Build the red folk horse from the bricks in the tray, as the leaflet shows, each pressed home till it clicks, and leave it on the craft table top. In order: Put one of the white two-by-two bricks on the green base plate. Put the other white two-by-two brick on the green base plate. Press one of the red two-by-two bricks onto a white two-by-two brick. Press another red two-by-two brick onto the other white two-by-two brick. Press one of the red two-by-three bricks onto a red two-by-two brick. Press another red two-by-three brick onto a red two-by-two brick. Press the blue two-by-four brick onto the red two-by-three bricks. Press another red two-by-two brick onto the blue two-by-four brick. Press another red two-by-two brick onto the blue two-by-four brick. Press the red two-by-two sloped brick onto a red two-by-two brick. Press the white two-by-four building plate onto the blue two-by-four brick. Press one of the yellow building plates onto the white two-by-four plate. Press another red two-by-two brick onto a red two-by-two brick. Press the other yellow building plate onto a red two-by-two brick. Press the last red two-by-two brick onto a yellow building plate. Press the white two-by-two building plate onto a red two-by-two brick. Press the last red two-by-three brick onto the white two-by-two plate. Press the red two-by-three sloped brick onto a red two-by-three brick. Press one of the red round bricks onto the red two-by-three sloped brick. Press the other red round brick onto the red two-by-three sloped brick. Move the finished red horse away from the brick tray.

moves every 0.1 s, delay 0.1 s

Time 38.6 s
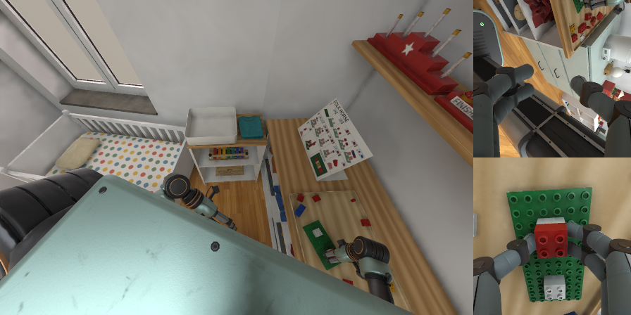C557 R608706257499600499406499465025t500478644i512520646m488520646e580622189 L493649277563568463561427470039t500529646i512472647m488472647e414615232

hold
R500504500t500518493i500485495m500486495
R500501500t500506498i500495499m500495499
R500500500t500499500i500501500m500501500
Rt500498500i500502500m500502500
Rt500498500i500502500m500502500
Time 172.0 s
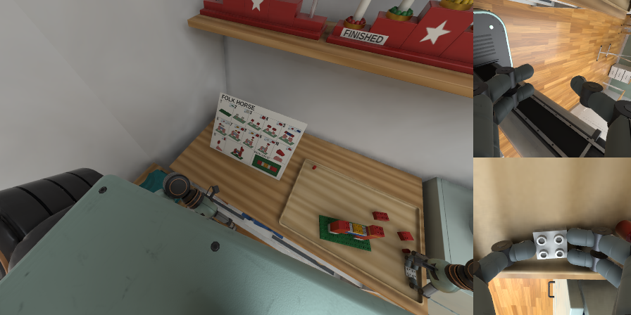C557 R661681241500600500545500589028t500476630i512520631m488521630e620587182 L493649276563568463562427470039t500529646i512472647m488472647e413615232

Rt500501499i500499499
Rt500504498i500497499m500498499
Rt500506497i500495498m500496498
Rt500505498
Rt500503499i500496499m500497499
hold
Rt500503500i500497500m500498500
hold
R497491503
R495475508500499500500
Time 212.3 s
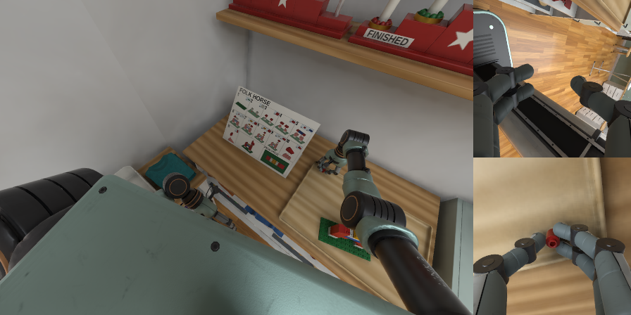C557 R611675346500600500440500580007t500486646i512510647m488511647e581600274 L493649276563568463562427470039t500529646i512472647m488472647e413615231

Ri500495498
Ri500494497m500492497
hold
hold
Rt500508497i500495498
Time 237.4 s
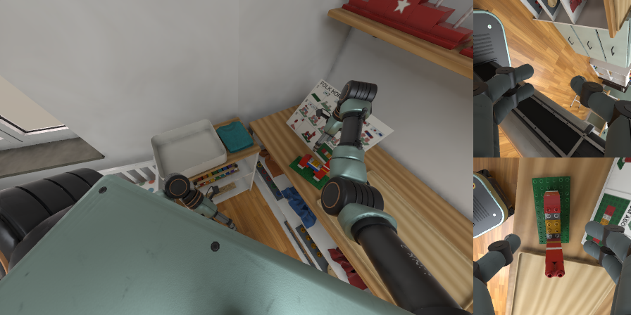C557 R591632355500600500573500568069t500457645i512543646m488543647e569594281 L493649276563568463562427470039t500529646i512472647m488472647e413615231

hold
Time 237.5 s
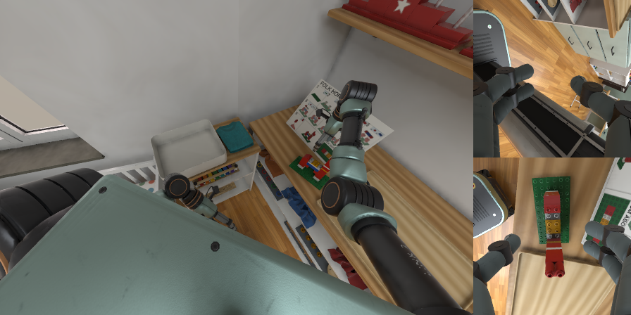C557 R591632355500600500573500568069t500457645i512543646m488543647e569594281 L493649276563568463562427470039t500529646i512472647m488472647e413615231

hold
hold
hold
hold
hold
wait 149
done
